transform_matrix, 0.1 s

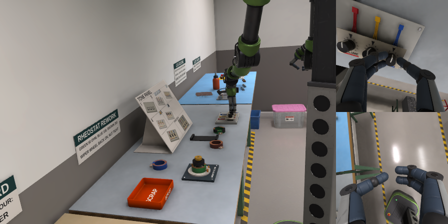R 342 -559 230, 31 -40 -87, -85 -52 -7, 13, tips 0 -16 130, 12 14 131, -12 14 130. L 529 -129 45, -4 3 -100, 72 -69 -5, 19, tips 0 18 144, 12 -17 145, -12 -19 146. Base. Camera -645 1242 572, 77 -58 -28, -62 -78 -9
right matrix: 0.424 -0.852 0.308 0.342 -0.757 -0.520 -0.395 -0.559 0.497 -0.066 -0.865 0.230; gripper: 0.013; thumb: 0.000 -0.016 0.130; index: 0.012 0.014 0.131; middle: -0.012 0.014 0.130
left matrix: 0.694 0.719 -0.045 0.529 0.720 -0.693 0.030 -0.129 -0.009 -0.053 -0.999 0.045; gripper: 0.019; thumb: 0.000 0.018 0.144; index: 0.012 -0.017 0.145; middle: -0.012 -0.019 0.146
base: 0.000 0.000 0.000

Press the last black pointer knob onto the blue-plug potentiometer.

right matrix: 0.423 -0.852 0.309 0.342 -0.757 -0.520 -0.396 -0.559 0.498 -0.067 -0.865 0.229; index: 0.012 0.015 0.131
left matrix: 0.693 0.719 -0.044 0.528 0.721 -0.693 0.029 -0.129 -0.010 -0.052 -0.999 0.047; gripper: 0.022; thumb: 0.000 0.019 0.144; index: 0.012 -0.023 0.146; middle: -0.012 -0.020 0.146
